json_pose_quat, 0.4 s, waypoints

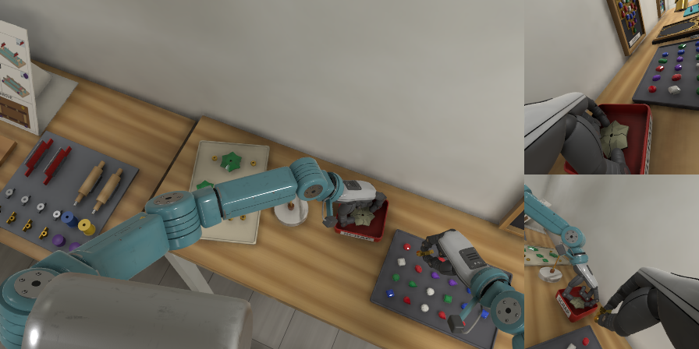R 461 -248 1051, 11 41 -91, 75 56 34, 0, tips 16 38 124, 17 55 125, 6 45 63. L 536 -99 904, -16 -24 -96, -80 59 -1, 25, tips 16 -20 106, 16 -74 108, 7 -45 63. Base. Camera 68 -161 2038, 37 25 -89, 45 -89 -7
{"right": {"position": [0.461, -0.248, 1.051], "rotation": [0.038, -0.416, -0.883, -0.213], "gripper": 0.000, "thumb": [0.016, 0.038, 0.124], "index": [0.017, 0.055, 0.125], "middle": [0.006, 0.045, 0.063]}, "left": {"position": [0.536, -0.099, 0.904], "rotation": [0.129, 0.444, -0.884, 0.073], "gripper": 0.025, "thumb": [0.016, -0.020, 0.106], "index": [0.016, -0.074, 0.108], "middle": [0.007, -0.045, 0.063]}, "base": [0.000, 0.000, 0.000]}

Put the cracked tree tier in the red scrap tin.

{"right": {"gripper": 0.001, "thumb": [0.019, 0.047, 0.121], "index": [0.018, 0.046, 0.122], "middle": [0.006, 0.045, 0.062]}, "left": {"position": [0.536, -0.099, 0.902], "gripper": 0.026, "thumb": [0.015, -0.019, 0.106], "index": [0.016, -0.075, 0.108]}}
